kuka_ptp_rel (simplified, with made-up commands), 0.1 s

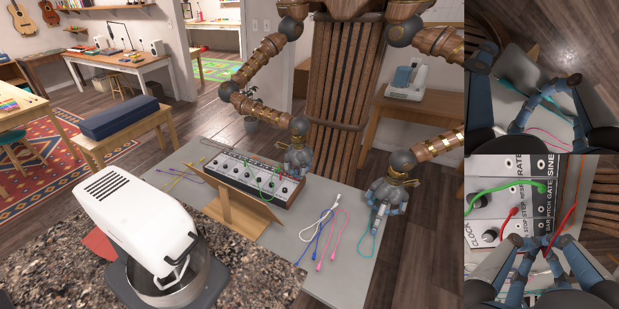R joints 29 61 -106 109 63 -85 -50, 483 16 85, -10 2 -100, -70 71 8, 4, tips 0 -10 176, 10 -2 177, -2 14 179, -11 -4 178. L joints 73 79 -135 116 55 -57 -34, 449 383 6, 1 0 -100, 3 100 0, 5, tips 0 12 162, 117 0 176, 0 -12 162, -131 0 169. Torso joints 431. Base. Camera 1343 325 879, -62 -51 -59, -58 81 -9

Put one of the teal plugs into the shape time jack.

R: GRIP(6.8)
R: SET_thumb({thumb_x 0.0, thumb_y -24.1, thumb_z 9.0})
R: SET_index({index_x 31.1, index_y 0.0, index_z 15.0})
R: SET_middle({middle_x 0.0, middle_y 32.0, middle_z 16.0})
R: SET_ring({ring_x -32.1, ring_y 0.0, ring_z 16.0})
L: PTP_REL {A1 0.22, A2 0.72, A3 0.45, A4 0.93, A5 0.49, A6 -0.38, A7 0.09}
L: GRIP(0.0)
L: SET_thumb({thumb_x 0.0, thumb_y -1.0, thumb_z -1.0})
L: SET_index({index_x 2.6, index_y 0.0, index_z -1.2})
L: SET_middle({middle_x 0.0, middle_y 1.0, middle_z -1.0})
L: SET_ring({ring_x -2.0, ring_y -0.1, ring_z -1.3})
